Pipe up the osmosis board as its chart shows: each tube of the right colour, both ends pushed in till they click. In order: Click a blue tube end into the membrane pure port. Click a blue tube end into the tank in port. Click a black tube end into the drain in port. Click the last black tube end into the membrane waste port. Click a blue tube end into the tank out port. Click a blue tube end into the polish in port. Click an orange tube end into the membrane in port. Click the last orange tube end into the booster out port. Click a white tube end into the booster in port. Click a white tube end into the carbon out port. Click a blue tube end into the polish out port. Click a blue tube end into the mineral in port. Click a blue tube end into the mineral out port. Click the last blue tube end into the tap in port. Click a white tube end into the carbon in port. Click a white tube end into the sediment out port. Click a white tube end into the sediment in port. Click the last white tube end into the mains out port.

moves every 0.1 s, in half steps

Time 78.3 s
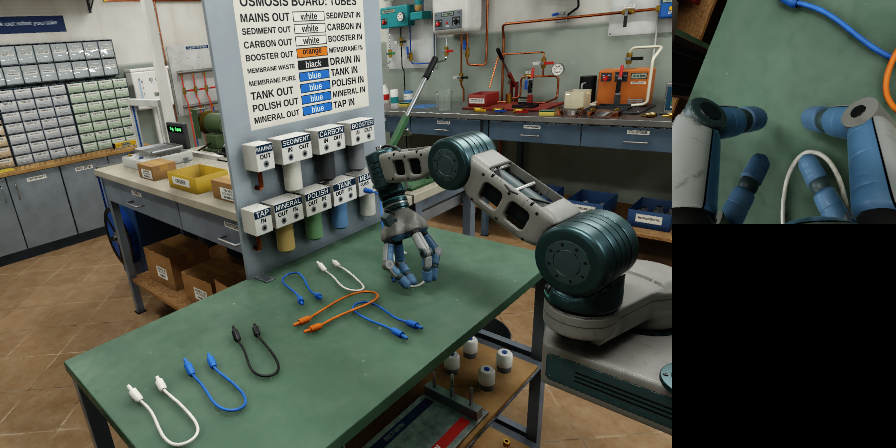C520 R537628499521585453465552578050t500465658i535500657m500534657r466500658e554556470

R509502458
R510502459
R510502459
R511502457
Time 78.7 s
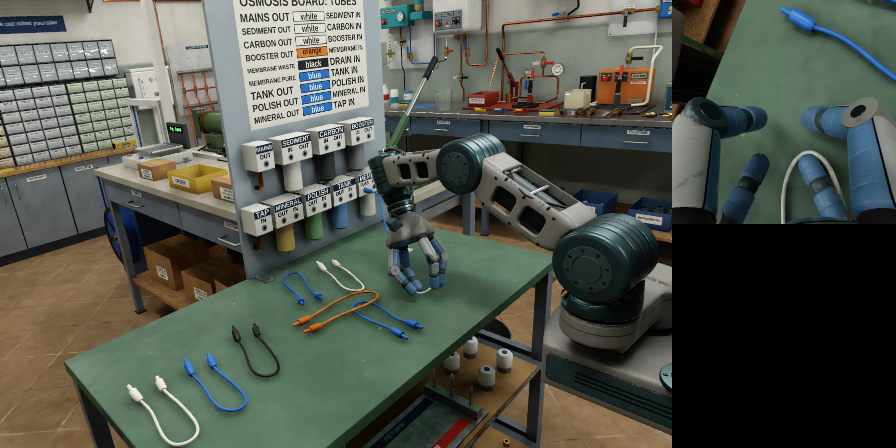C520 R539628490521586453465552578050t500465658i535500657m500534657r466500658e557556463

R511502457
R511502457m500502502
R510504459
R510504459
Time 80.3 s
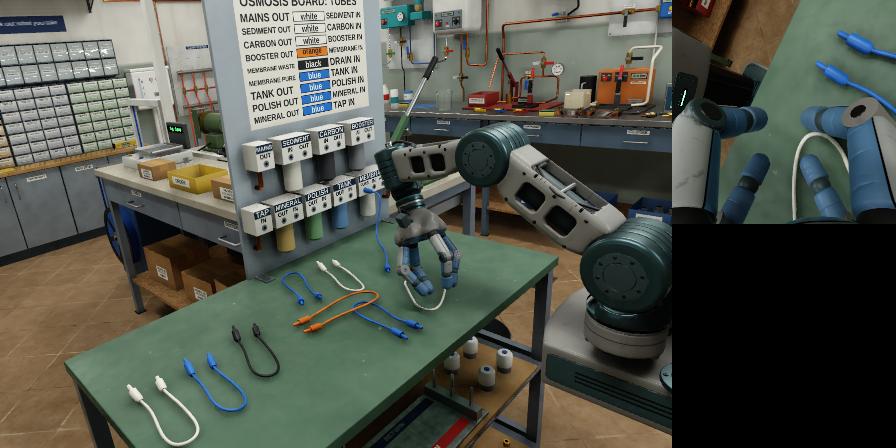C520 R542619477522585452465552578050t500466657i534500657m500535658r467500657e562548452

R486442540502490511500t500504499i495500499m500494498r505500499
R485456554505480523500t500500501i500500501m500499500r499500500
R477468577506472530500t500499500
R468480599508468531500
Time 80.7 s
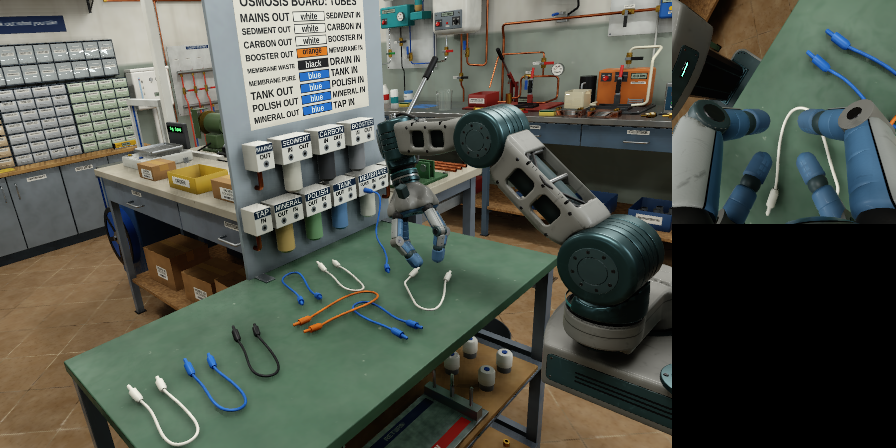C520 R538609489516589457448544573044t500468658i532500658m500531657r469500657e562543457

R465490615509470527500
R464498619510474525500
R464504619509480522500
R464508617508488518500e474556590
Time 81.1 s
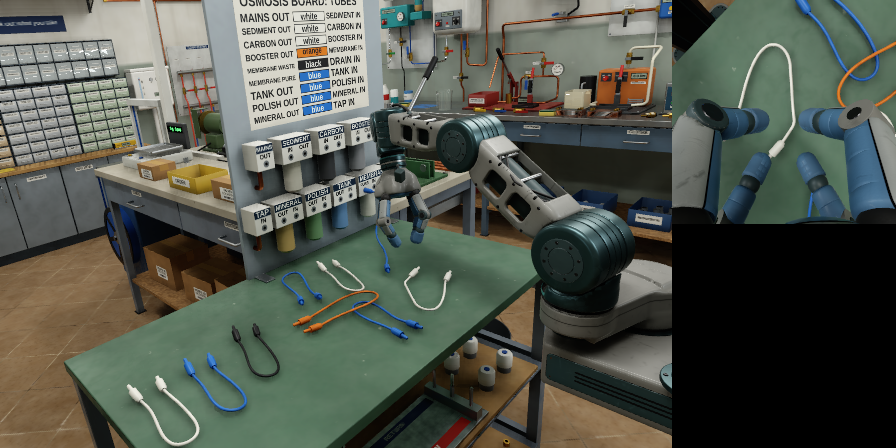C520 R531608513507594465429529564045t500468657i532500658m500532657r468500657e557549473

R467514609504496512500e474558595
R471518598500502511500
R475524582495502507500
R479530565490502503500e483536588
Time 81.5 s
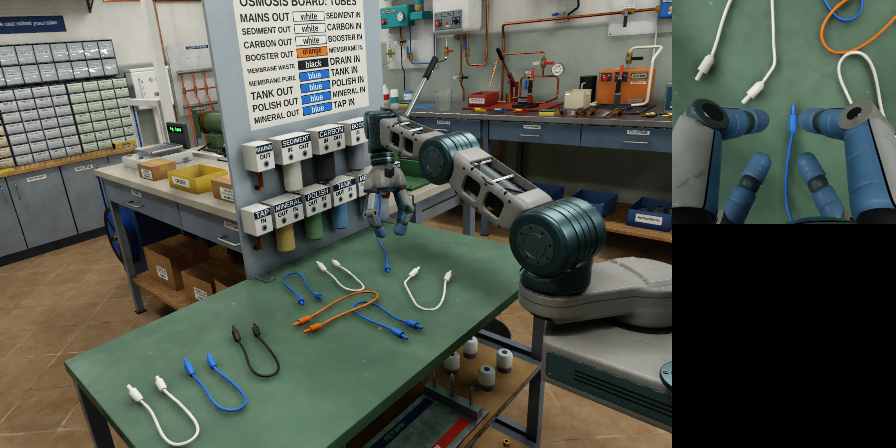C520 R524611534502594465426525562045t500468657i532500658m500532657r468500657e552560493

R486534546487500502500e490526575
R492534529485498499500e492526563
R495520513e493518536
R499508504
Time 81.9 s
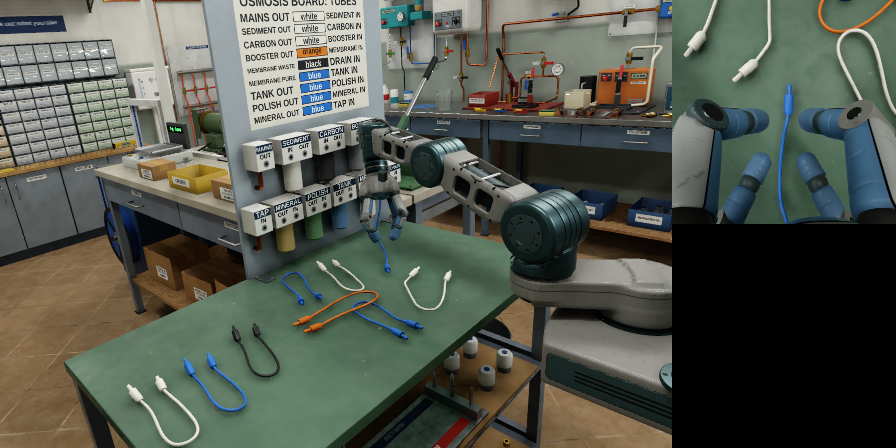C520 R522617541504590457425531559045t500468657i532500658m500532657r468500657e551564506

hold
hold
R499514485496500501500t500504500i494500499m500495500r505500500
R501530468491498501500e491504488
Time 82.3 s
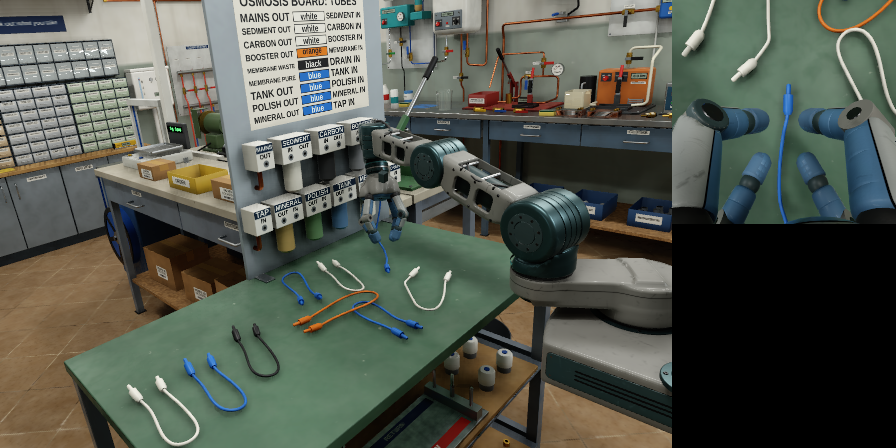C520 R522618540503590457425531559043t500468657i531500658m500531657r469500657e550565505

R500542464489496500500t500504500
R501544473490498498500t500501500i499500500m500499500r501500500
R500546481t500503499i495500498m500495498r505500498
R500544489t500504500i496500500m500496500r504500500
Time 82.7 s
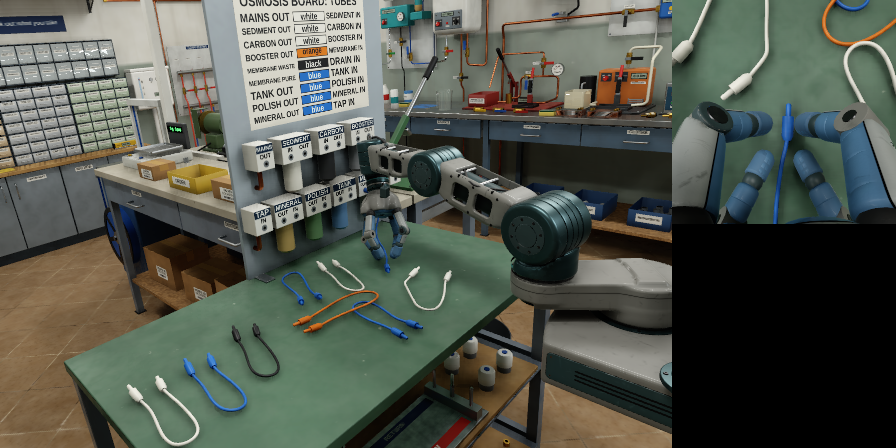C520 R522627534504587451424535556035t500472657i526500657m500527657r473500657e549569503

R499530496500498500500
R501516503t500503501i498500501m500497501r503500501
R501510504t500504500i497500500m500498501r502500501
R501510504t500505500i496500500m500498501r501500501
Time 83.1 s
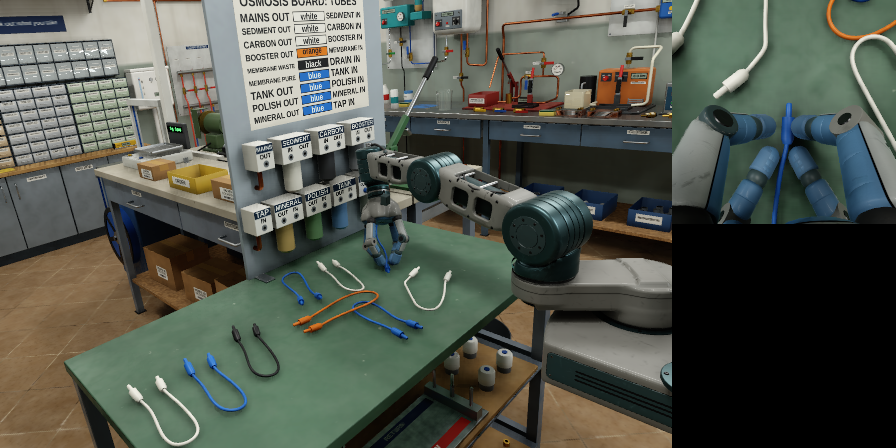C520 R522631533504587451424534555023t500477658i522500657m500519656r481500656e548572503

R501510504t500505500i496500500m500499502r501500502
R501508504t500505500i496500500m500499502r501500502
R499508504t500505500i496500500m500499502r500500502
Rt500505500i496500501m500499502r501500502
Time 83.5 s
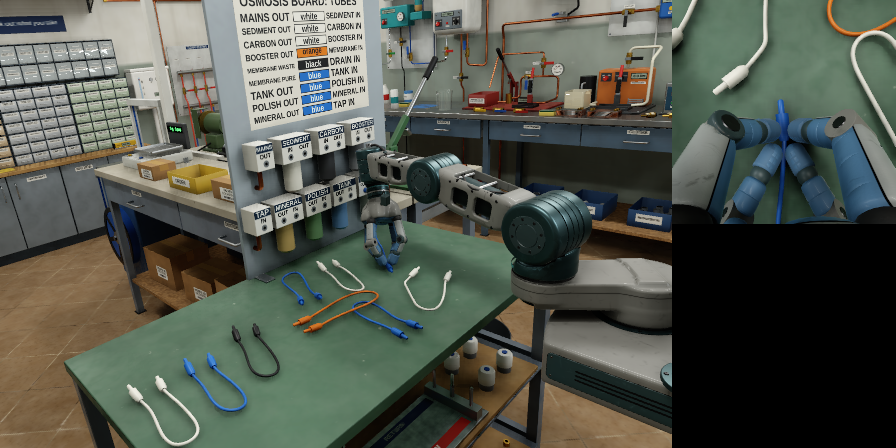C520 R522631534504587451424534555012t500483657i518500657m500514656r485500656e548572504

R499508502t500505500i496500500m500498501r501500501
Rt500505500i495500500m500497501r502500501
Rt500505500i495500500m500496501r503500501
Rt500505500i495500500m500501501r503500501
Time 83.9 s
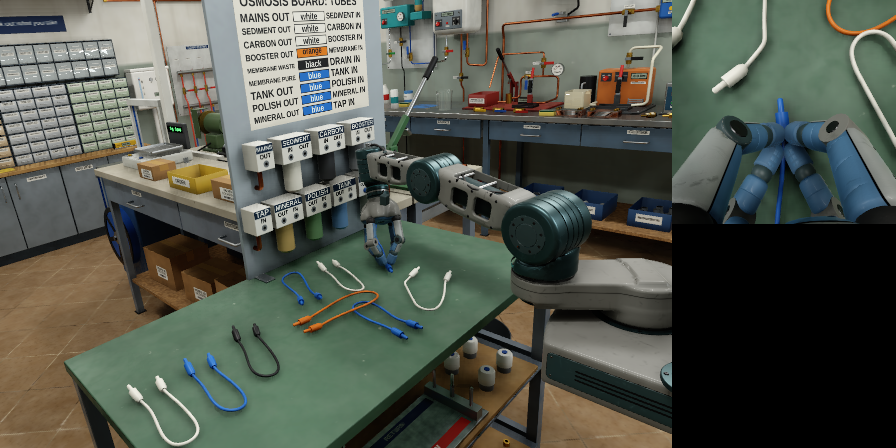C520 R522631534504587451424534555005t500489658i513500658m500513657r486500657e548572504

R505504498t500500499i495500500r498500501
R510498495t500499499i493500499r498500500
R517488493i493500499
R522476493t500501499i496500498m500498499r501500499
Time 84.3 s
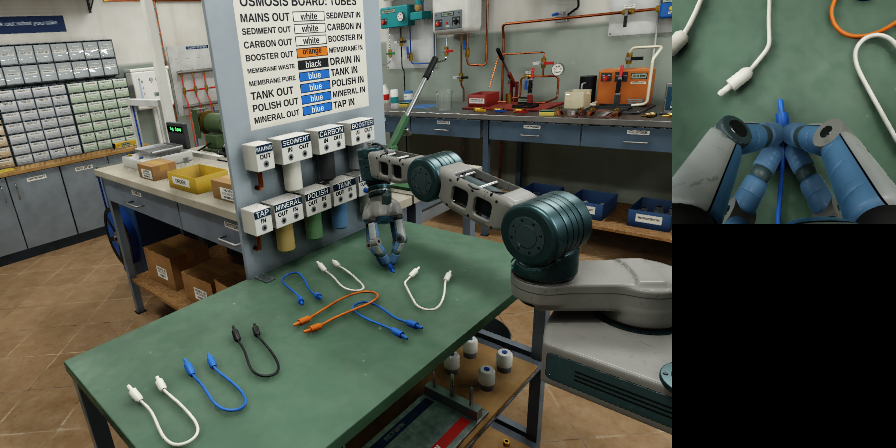C520 R524630534504587451424535555008t500488658i510500659m500515658r484500658e549570503

R522470491t500505498i493500496m500492497r507500497
R523468489t500508496i488500492m500487493r512500494
R520472492t500505500i493500499m500494499r505500500
R515478495m500499499r499500500
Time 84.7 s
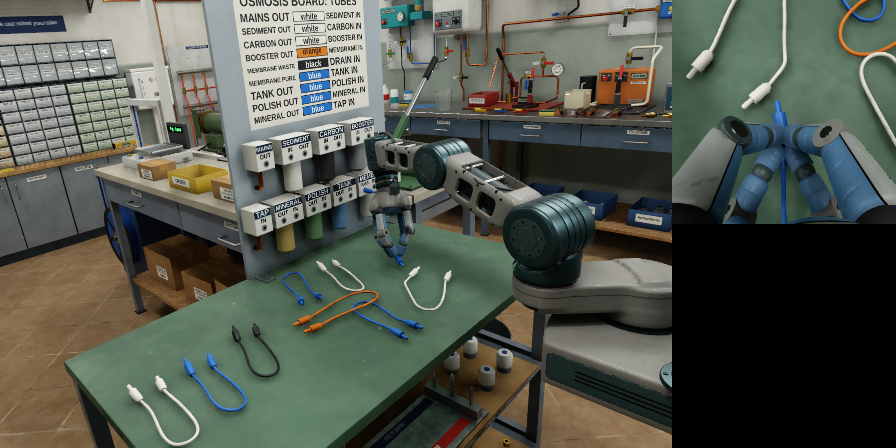C520 R528624532504587451424534555005t500489657i510500658m500513658r487500657e552563500

R508488496t500505500m500499500r499500500
R503496499t500508499i492500498m500499499
Rt500509498
Rt500506497i490500496m500495498r504500499
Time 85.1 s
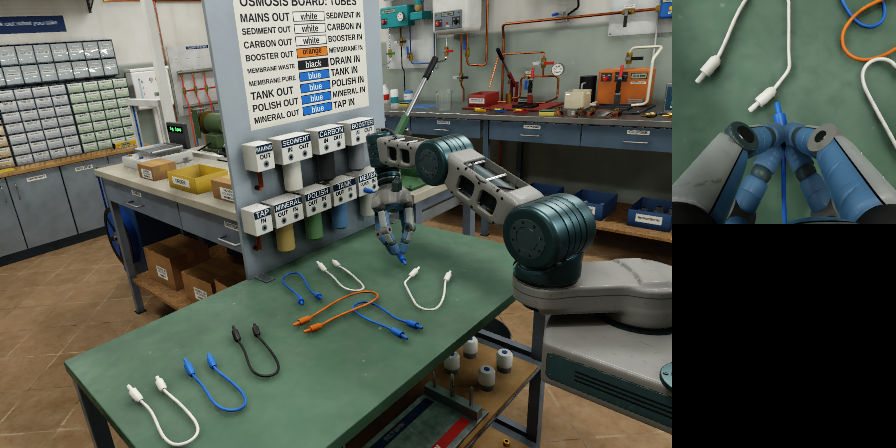C520 R529622532504587451424535555005t500490661i510500661m500515658r485500658e552562500

Rt500510494i483500491m500488495r510500496
Rt500514492i478500488m500483492r515500493
Rt500515492i477500487m500482491r516500492
hold
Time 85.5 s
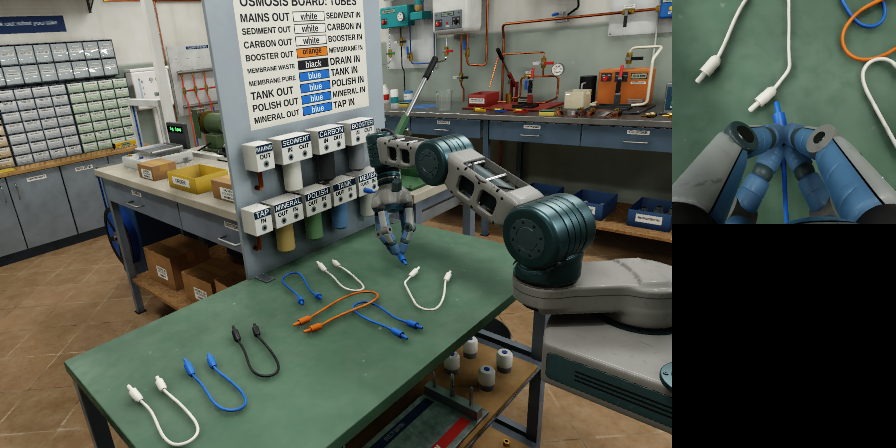C520 R529622532504587451424535555002t500491660i509500661m500512658r488500657e552562500

hold
hold
R506480496506500500500
R513458494515498499500
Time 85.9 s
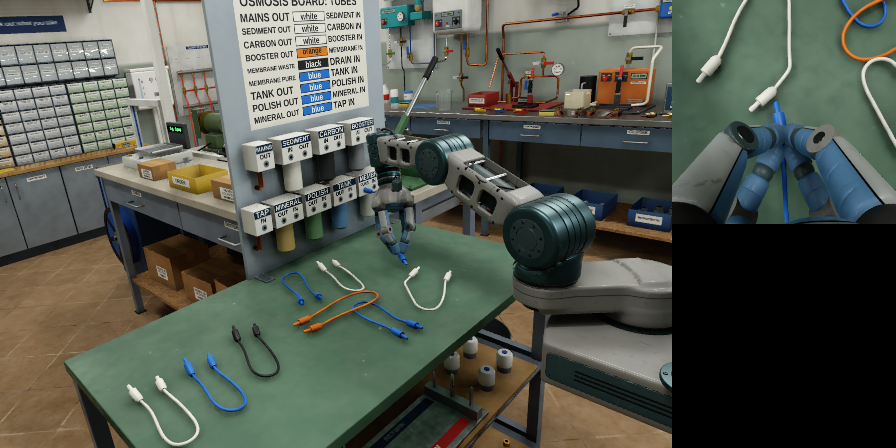C520 R530621531504588452424534555002t500491660i509500661m500512658r488500657e553560498

R519446490531492496500
R519450490548486492500
R516454491557486489500
R513458492560494488500
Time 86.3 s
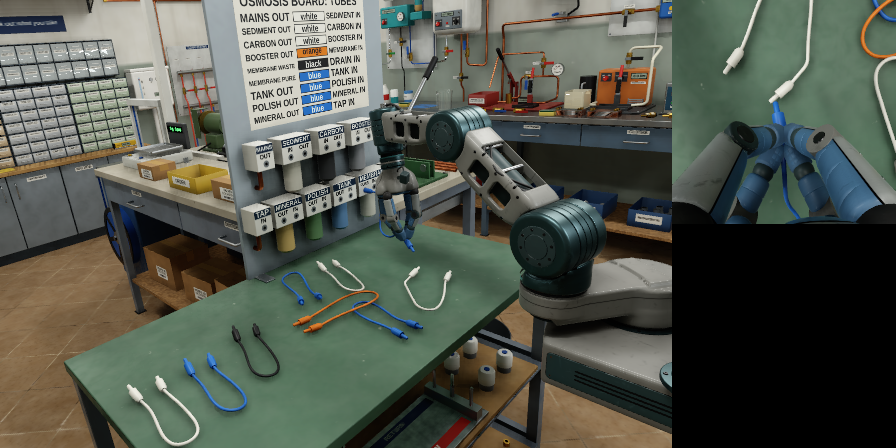C520 R534611530511598481421520558002t500491660i509500661m500512658r488500657e556543480

R513466498557508491500
R513470500552518497500
R510474502547526504500
R507478505543530511500
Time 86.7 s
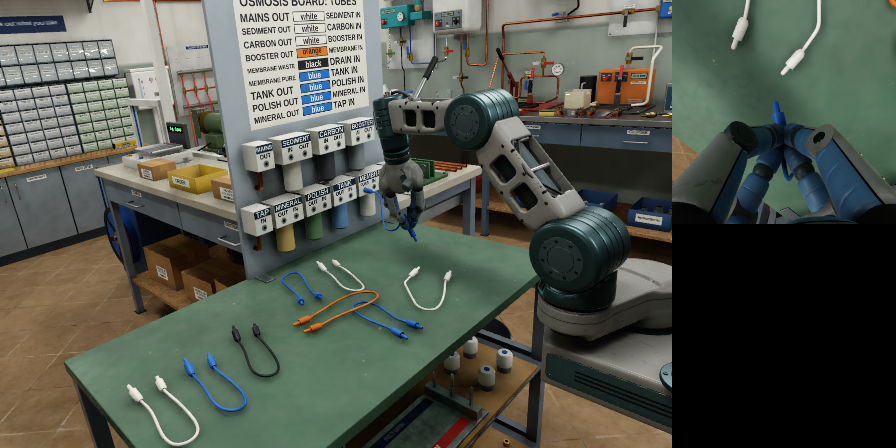C520 R536604531512598516428497570002t500491660i509500661m500512658r488500657e561536460

R505482508540534519500
R503484510539538527500
R503484510536542534500
R502484513532546541500
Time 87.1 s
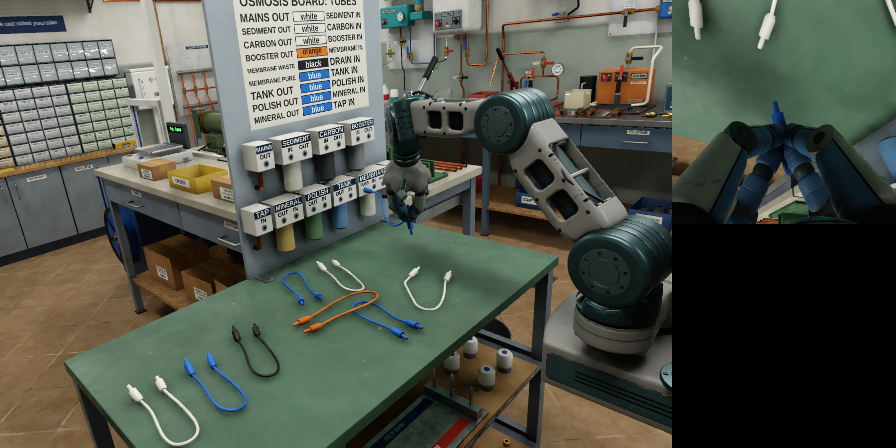C520 R537601534503591540453466581002t500491660i509500661m500512658r488500657e571536448

R498486516526548546500
R498488516521546548500
R496488518516546550500e538482478
R496490518513546553500e530476483
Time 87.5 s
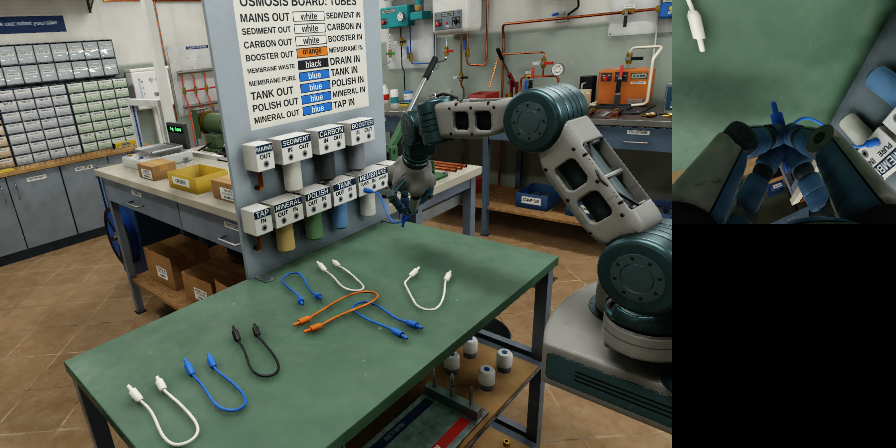C520 R536598537490583556497444583002t500491660i509500661m500512658r488500657e580534442

R493492519508544554500e523480489
R491494518504542554500e517484495
R493494521499542555500
R490496522497542556500
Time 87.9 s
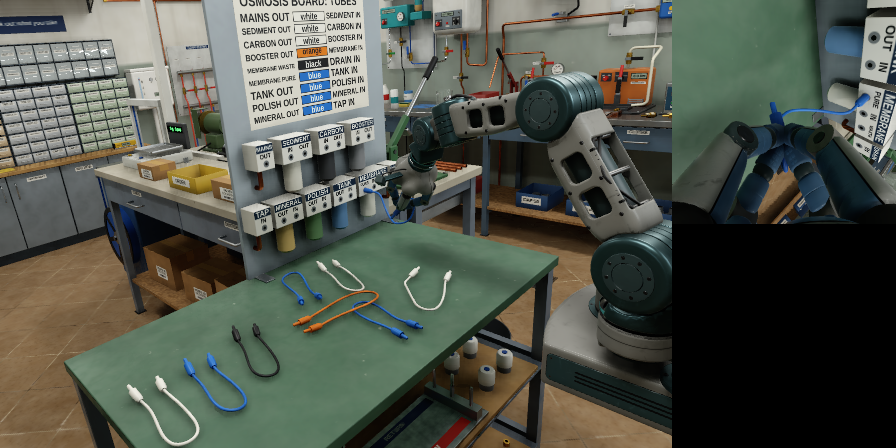C520 R534596542479574563545450574002t500491660i509500661m500512658r488500657e583530440

R489496524492540557500
R487496523489540555500
R486498527482540555500
R484498528478538554500
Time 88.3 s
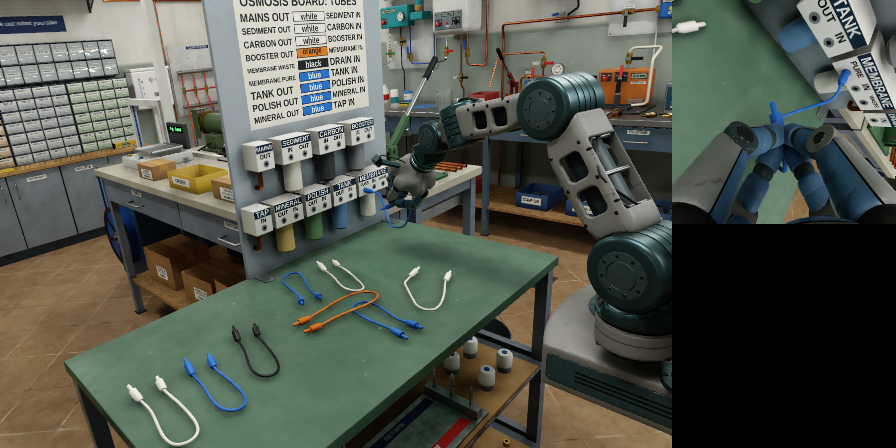C520 R531595547469569565579481558001t500491660i509500661m500512658r488500657e584531443

R483498530475538553500
R481498529473538552500
R480500531473538552500
R476500536473536552500e493516538
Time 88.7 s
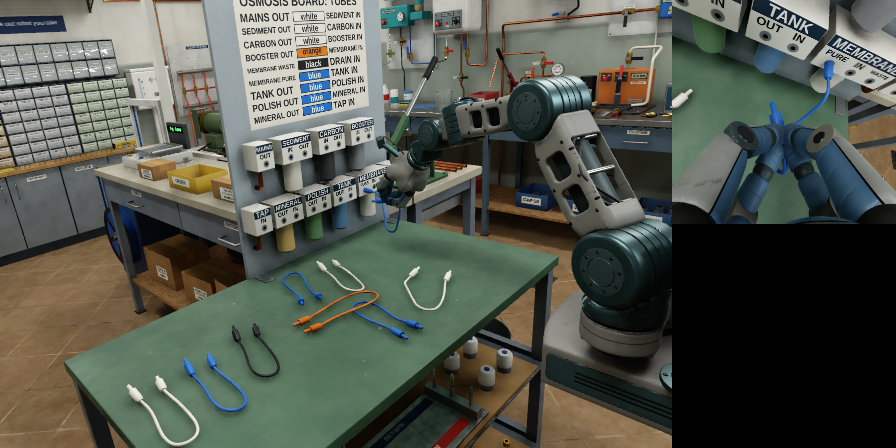C520 R527595553461568562592523532001t500491660i509500661m500511658r488500657e582532450

R471502540472534549500e488522545
R465504543474530544500e483522547
R460502545486516527500e476524549
R459502543496504511500e474524544
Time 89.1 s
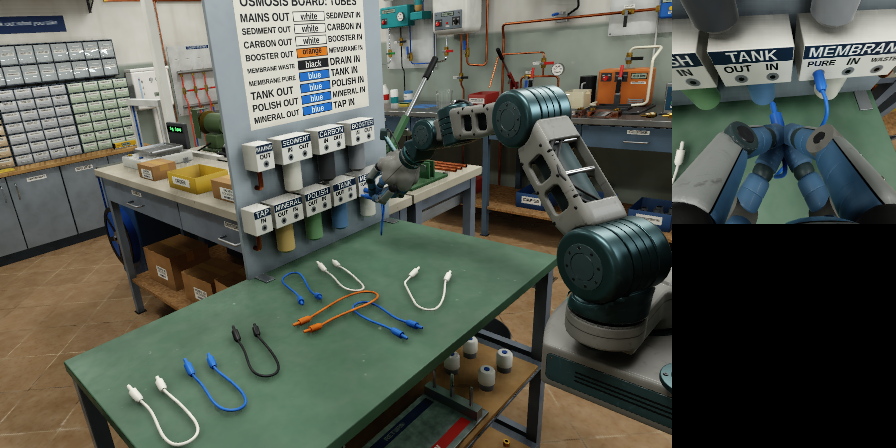C520 R519595562454566559585553508001t500491660i509500661m500511658r488500657e579537460

R473500528e481516529
Re495508509
hold
hold
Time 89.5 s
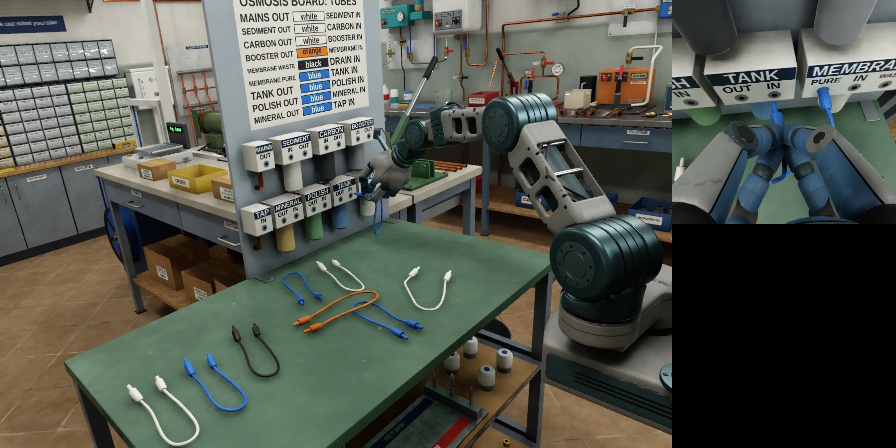C520 R516595565453565559584554508001t500491660i509500661m500511658r488500657e576539463

hold
hold
hold
R497500503497502497500
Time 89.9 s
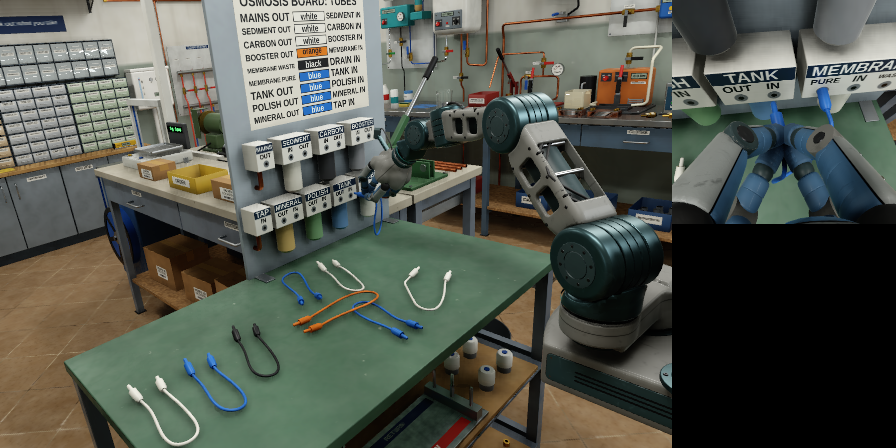C520 R516595566453565559584554508001t500491660i509500661m500511658r488500657e577539463

R492500505492506493500
R488500509488508491500
R488498509486508491500
R490498509488508491500
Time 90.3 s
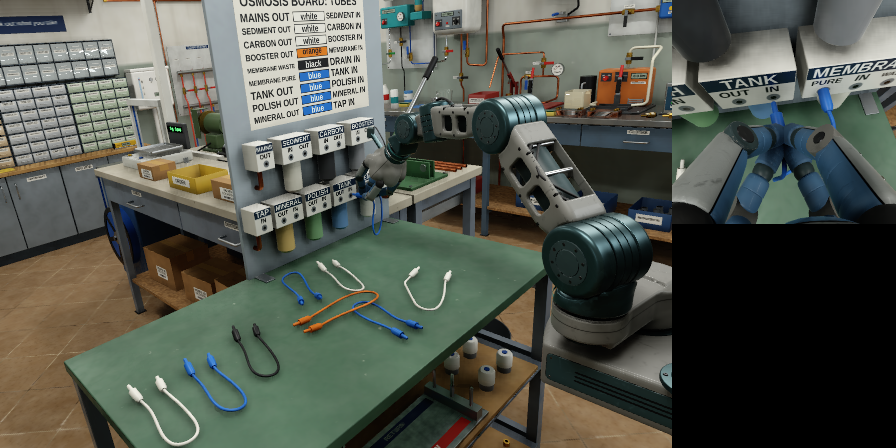C520 R514595567459572556587549500001t500491660i509500661m500511658r488500657e572540466

R491500507492506493500
R492504505495504496500
R494506504
R496508505
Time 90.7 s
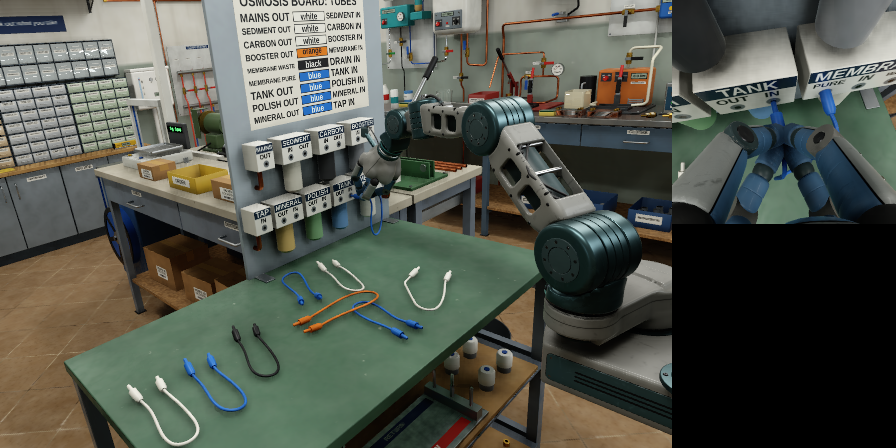C520 R512596568463576554589546495001t500491660i509500661m500511658r488500657e569541469

R496508505
R496506505
R496502505t500511494i483500490m500489494r510500495
R497500503t500510495i484500492m500491496r508500496
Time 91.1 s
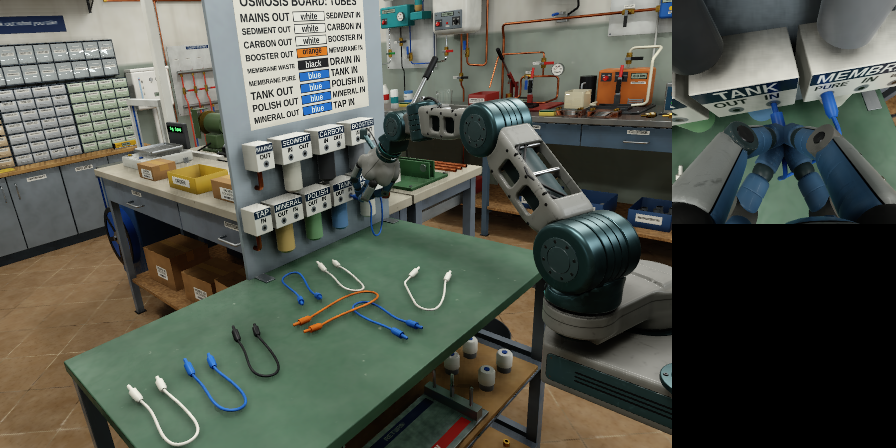C520 R512597569463576554588546495002t500491660i509500661m500512658r487500658e568542470

hold
Rm500490495
Rm500490495
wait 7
R497498503
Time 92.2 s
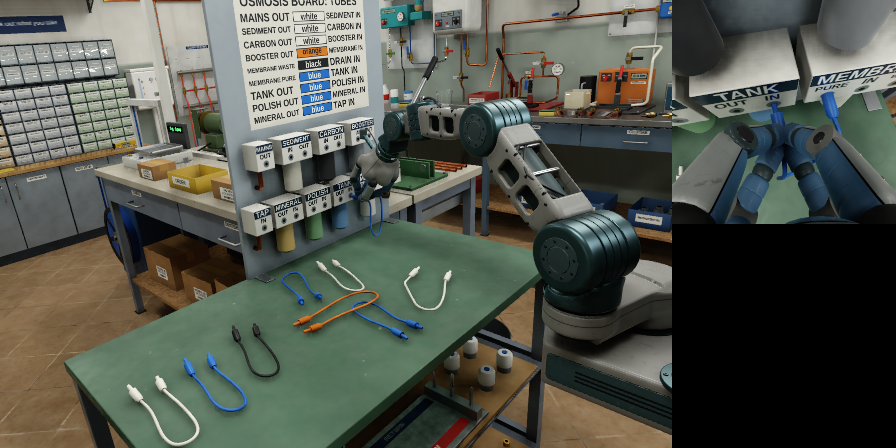C520 R511597569463576554588546495002t500491660i509500661m500512658r487500658e568542470

R495498507
R493498508
R490500509i484500491
Rt500506496i490500493m500494496r505500497
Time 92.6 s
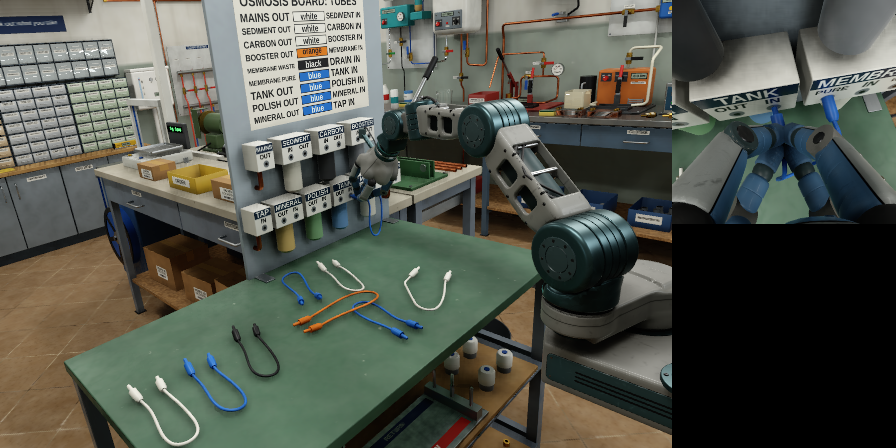C520 R511597570464576554589546495002t500491660i509500661m500512658r487500658e567542471

Rt500495498i502500496m500502498r499500498
Rt500491498i513500499m500506499r494500500
Rt500491499i510500498m500507500r494500500
Ri507500499m500506500r494500501
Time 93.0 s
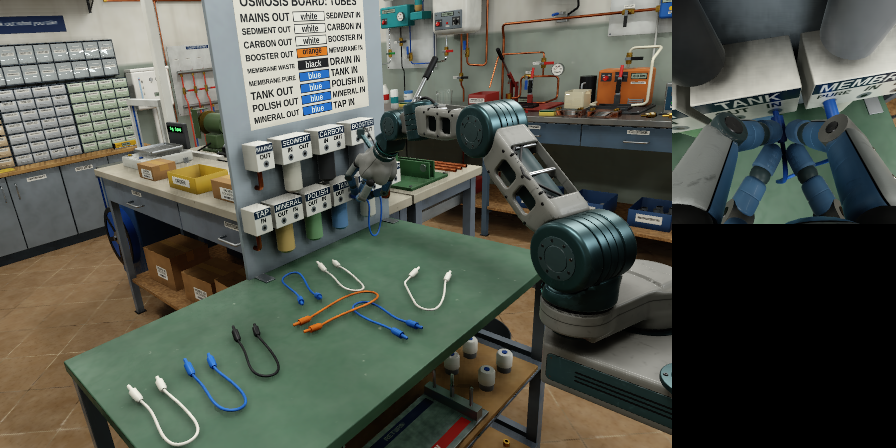C520 R510597571463576554589546495015t500483658i518500659m500517657r483500657e567542472

Rm500503500r497500500
Ri500500499r499500500
R500500500500498500500
R502502501504494501500r501500500
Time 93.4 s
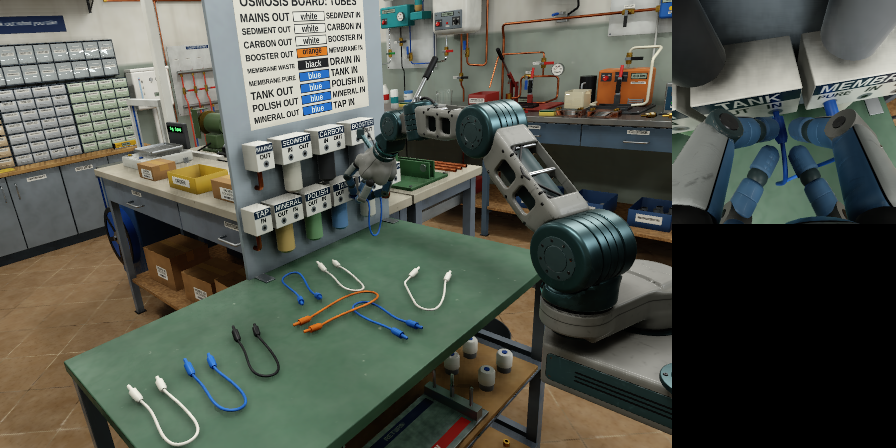C520 R510597570463576554589546496020t500480658i519500658m500520657r480500657e567542472

R503506499507488505500
R501508496508482507500
R503508497508480507500
R503510497508482507500
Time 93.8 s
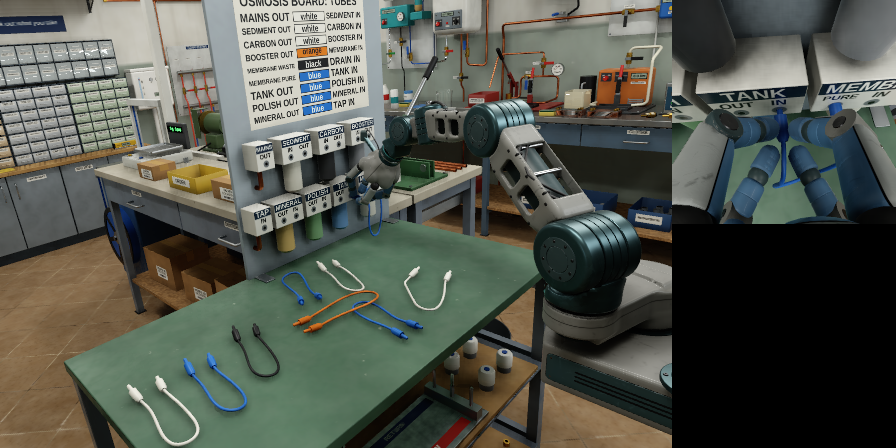C520 R510598570454571553586550508020t500480658i519500657m500520657r481500657e571542471

R501508498506484506500
hold
hold
hold
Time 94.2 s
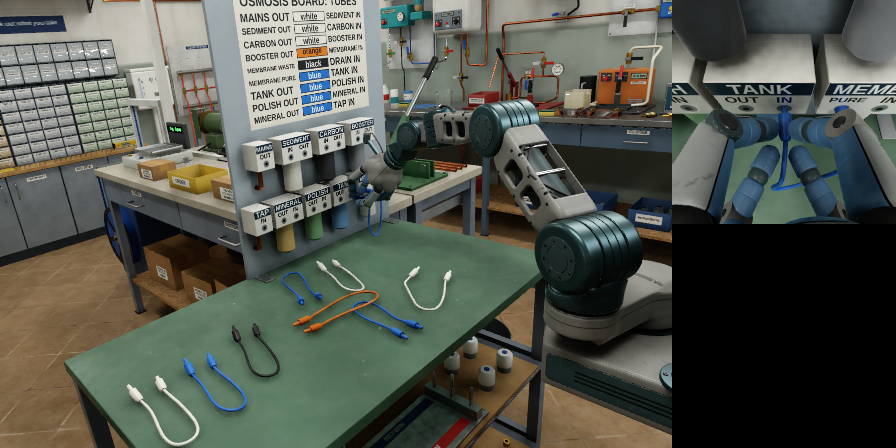C520 R510599570449568552584552515020t500480658i519500657m500520657r481500657e573543472

Rt500506500i495500500m500495500r505500500
hold
Rt500506499i495500500r505500500
Rt500504499i500500499m500495500r505500500
Rt500501499i500500499m500495500r505500500
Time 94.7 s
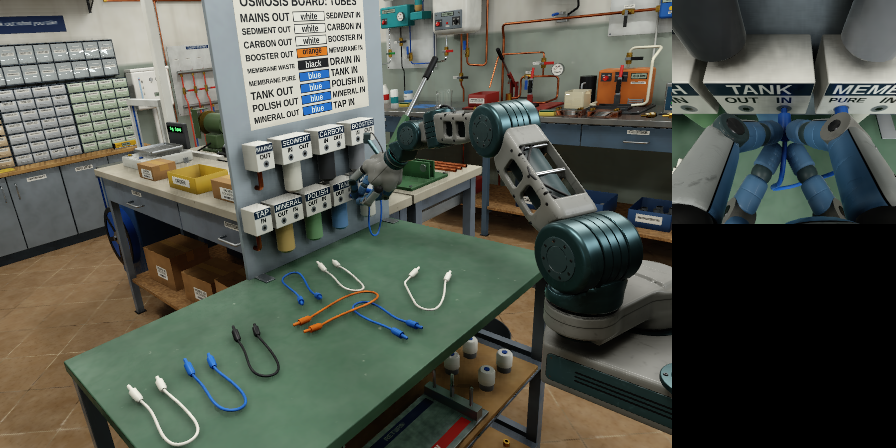C520 R510599570449568552584552515010t500486658i516500658m500515657r486500658e573543472

Rm500495500r505500500
Rm500494500r506500500
R500502500m500494499r507500499
Rm500492499r502500499
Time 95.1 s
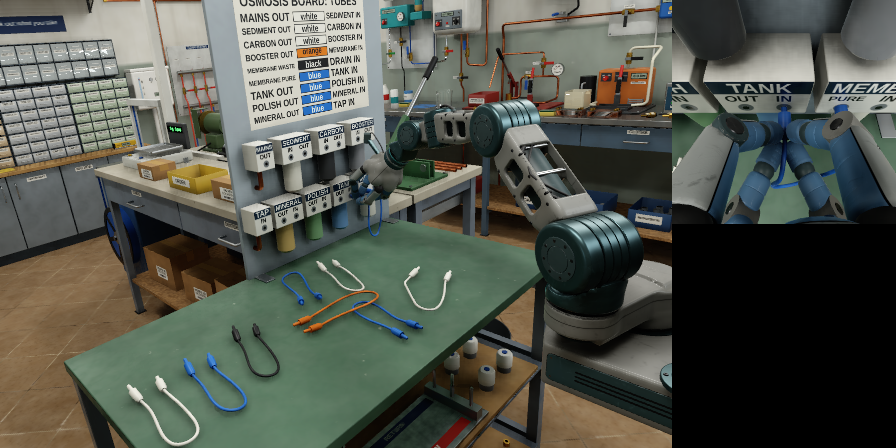C520 R510599570449568552584552515008t500486657i516500657m500513659r488500660e573543472

Rt500503499i495500498m500492496r508500496
R497502503t500506497i491500496m500488493r513500493
R494500504t500505498i492500497r512500494
R491498507m500489494
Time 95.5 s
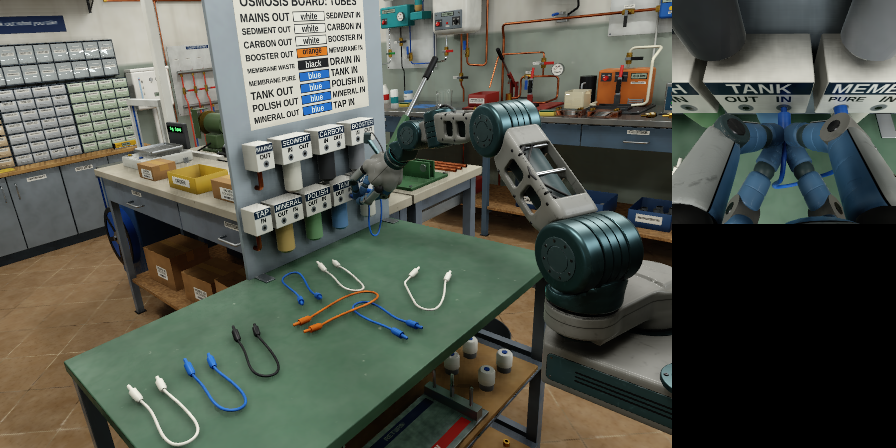C520 R510599570449568552584552515004t500489656i512500656m500512659r488500659e573543472

R490498511
R487498512
R485500512
R484500514
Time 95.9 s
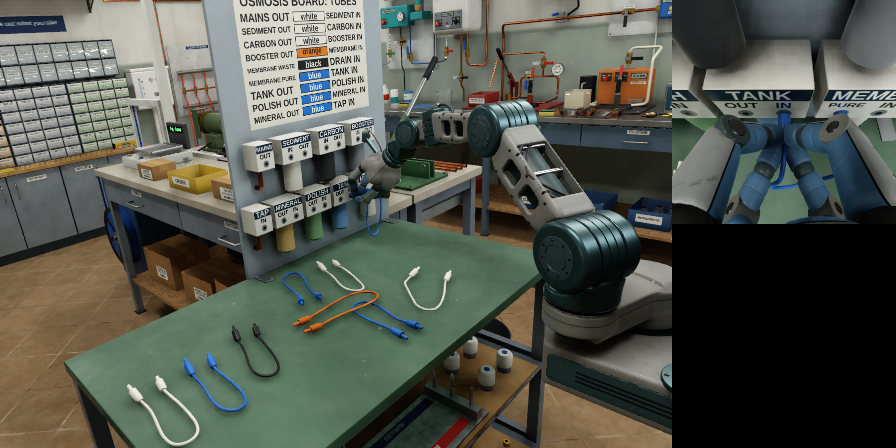C520 R509598571449569552584552515004t500489656i511500656m500512659r488500659e572543473

R484500514
R487500512
hold
R487502512
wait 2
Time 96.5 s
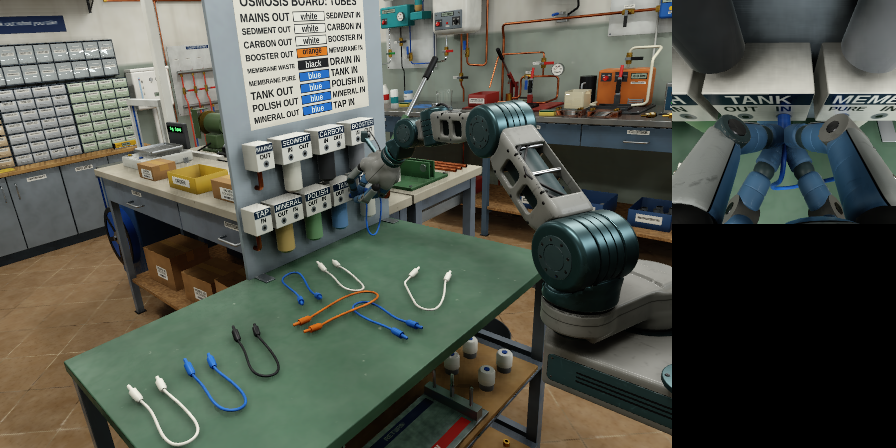C520 R509598571449569551585551515004t500489656i511500655m500512659r488500659e571544474

R494502506t500500499i499500499m500492495r509500495
R500502500t500492501i508500501m500503498r497500498
R506498494t500483502i517500502m500515499r485500499
R514490486t500483501i519500502m500519499r481500499e513498481
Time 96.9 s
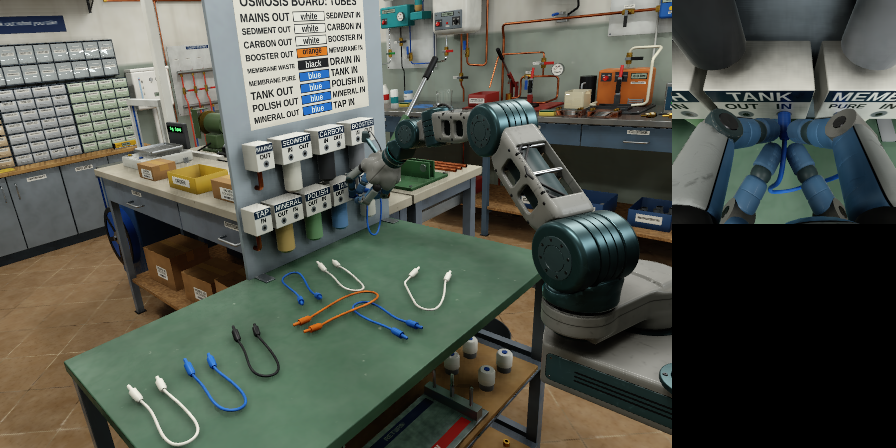C520 R509598570449568552584552515022t500478657i521500657m500519658r481500658e572543473

R526476475t500486501m500517500r482500500e521490471
R527462465t500493500m500509500r490500500e522472463
R517460459501506498500i503500500r496500500e513466452
R501466449499512497500e504470442
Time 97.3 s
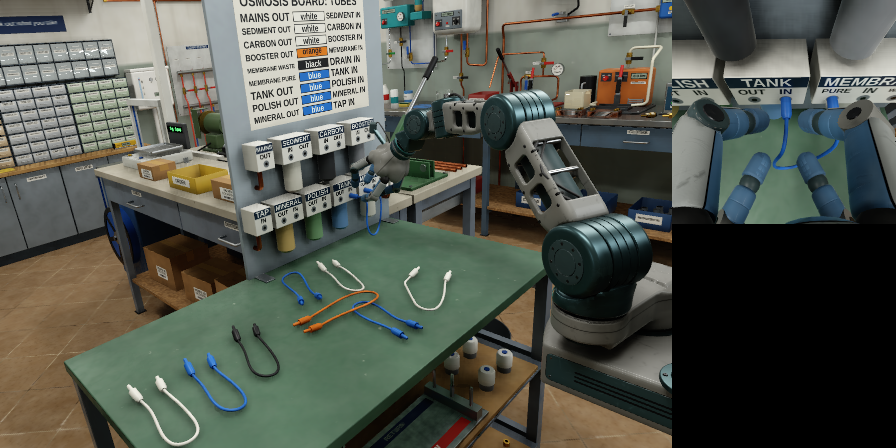C520 R514591563450568554585551513045t500468658i531500658m500532658r468500658e576538465

R480474427495514496500e497476433
R465486409492514493500
R452498398492512493500
R445506393492508493500
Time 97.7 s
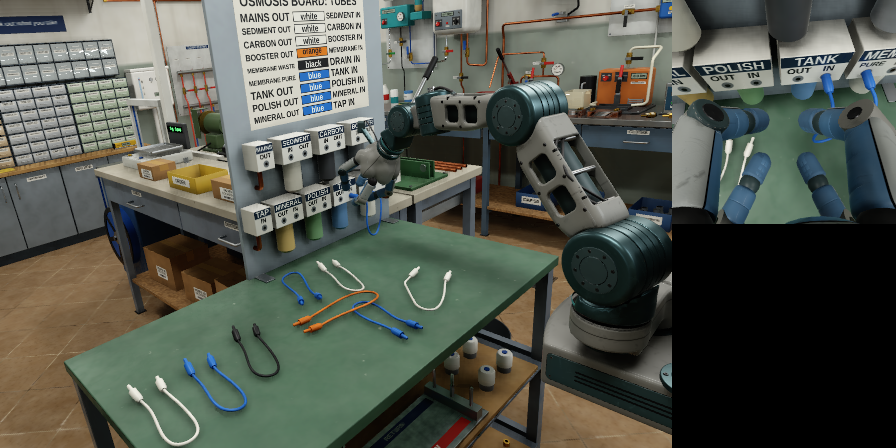C520 R506589544457572554587549503045t500468658i532500657m500532658r468500658e575534451

R442512394492506493500
R442514396495506492500
R442518396495506492500e473506450
R440518395496504492500e473510450
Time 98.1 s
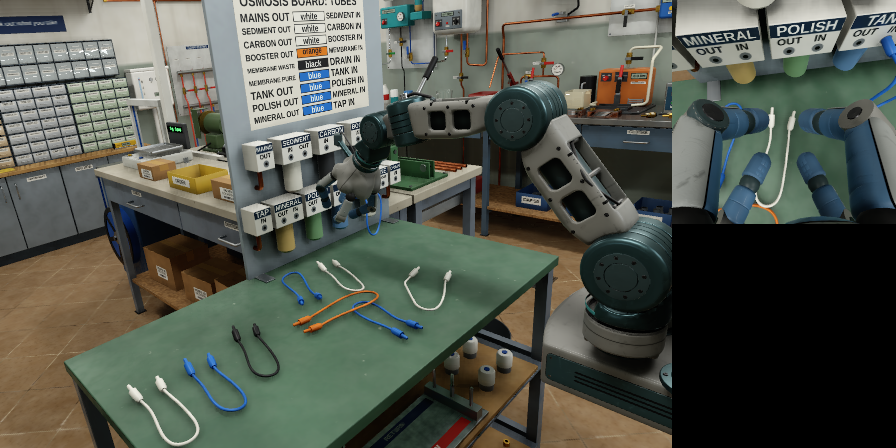C520 R494592522463577552589545498045t500468658i532500657m500532658r468500658e570533439

R441520398498504495500e470514453
R440522400498504495500
R440524400498504495500
R440526400499504496500
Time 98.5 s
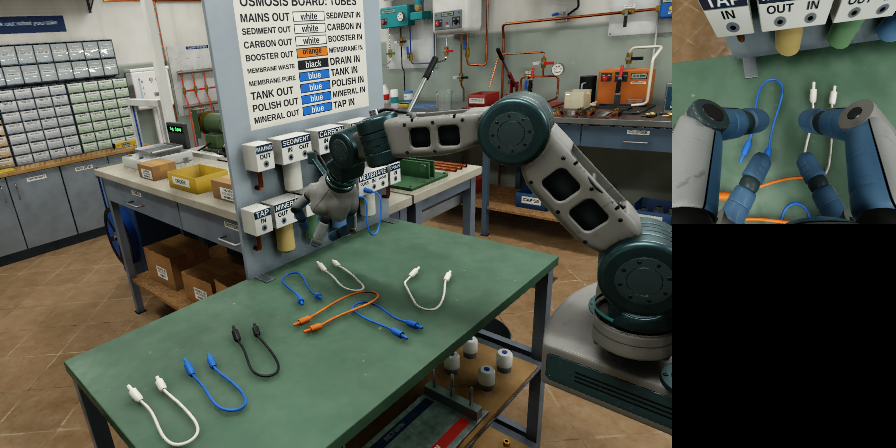C520 R482597501467579552591542495045t500468658i532500657m500532658r468500658e564535430

R440528402499506496500
R440528402501506496500
R440530402501508498500
R440532402502508501500
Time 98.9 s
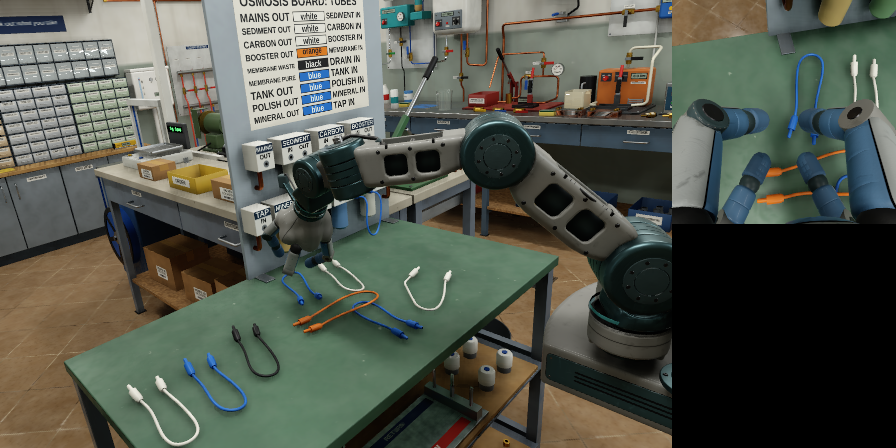C520 R469603480471579554591540490045t500468658i532500657m500532658r468500658e553541421

R441536404501510503500e444550454
R443538405501512504500
R447542411502514505500
R451544423502514505500
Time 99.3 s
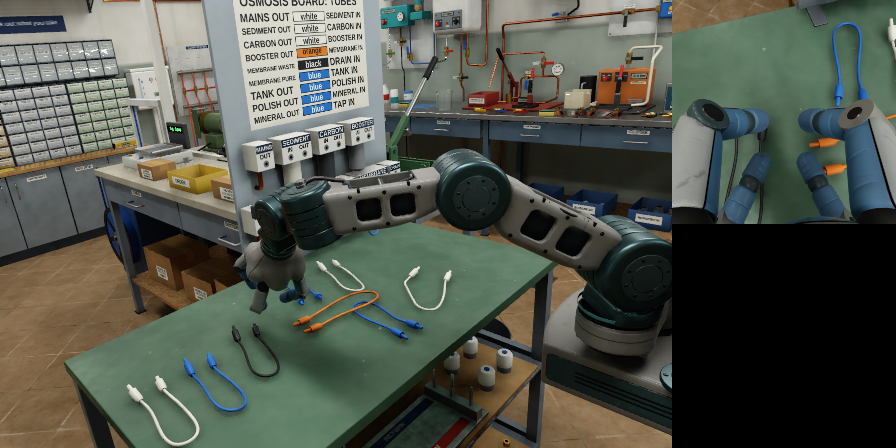C520 R458611460474578557589543482045t500468658i532500657m500532658r468500658e541551412

R465542445501514504500
R480534467501512504500
R492520487499508502500
hold
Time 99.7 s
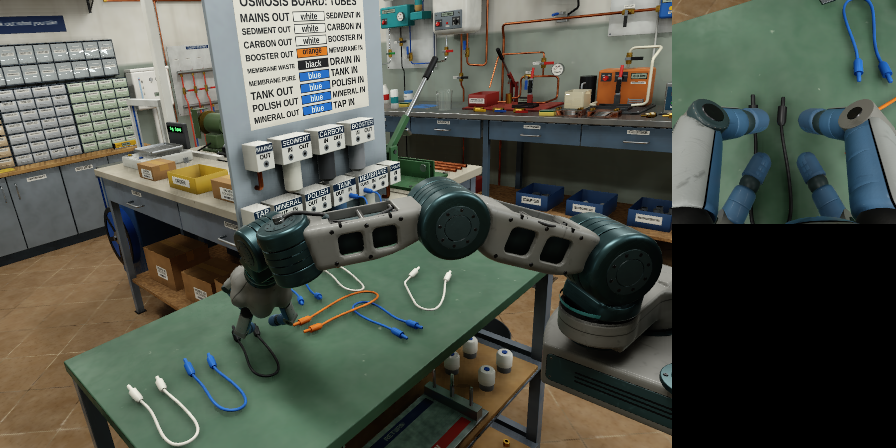C520 R454617454477577559586545475045t500468658i532500657m500532658r468500658e533560409

hold
R500498500
hold
R497502501t500505500i495500500m500494500r505500500
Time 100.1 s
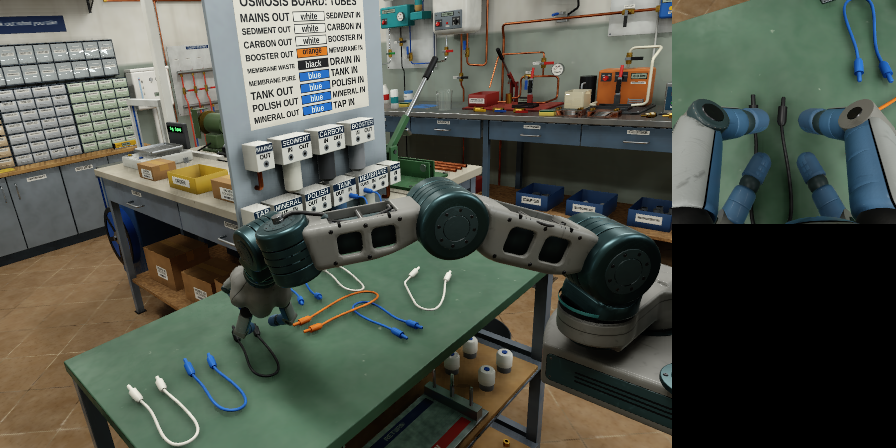C520 R454617454477577559586545475045t500468658i532500657m500532658r468500658e533560409

R493514514502498501500
R486528527504496501500t500505500i495500500r505500500
R487540531504496501500t500502499i497500499m500496499r503500499
R488546528503496503500t500505498i492500497m500492497r508500497
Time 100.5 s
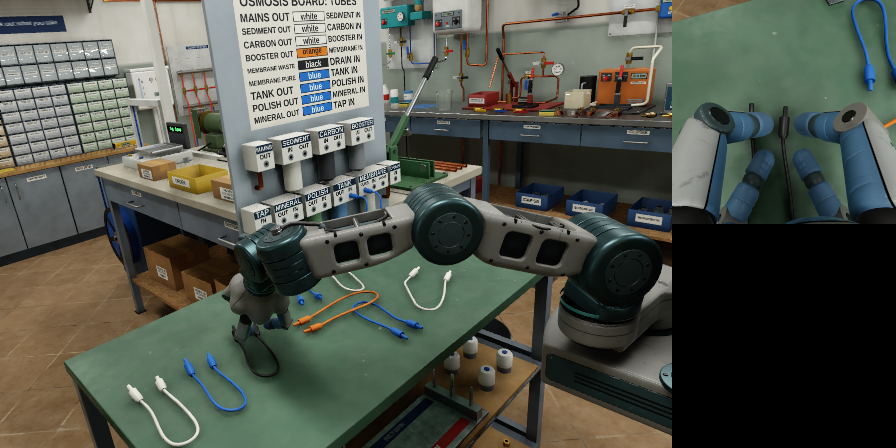C520 R451623459475576560586546478033t500473657i526500657m500526657r473500657e532563411

R492546516t500502499i497500499m500497499r503500499
R495542507502498501500t500504499i494500498m500494498r506500498
R499530504t500502502i499500502m500498502r501500502
R500516500i499500502
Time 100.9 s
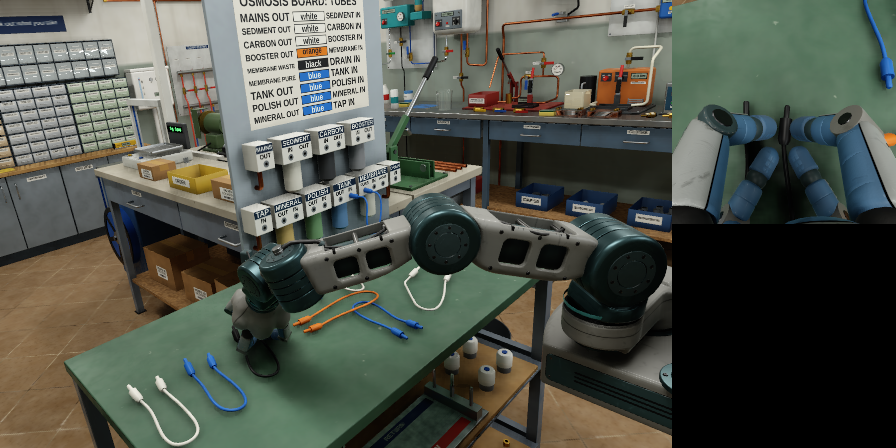C520 R450630461474575561586547480022t500477657i521500656m500519656r480500656e531567412

R503506497t500503501i499500502m500499502r500500502
R501508496t500505500i496500501m500497501r502500502
R501510496t500506499i495500500m500496500r502500501
R501510496t500505500i494500500m500496501r502500502
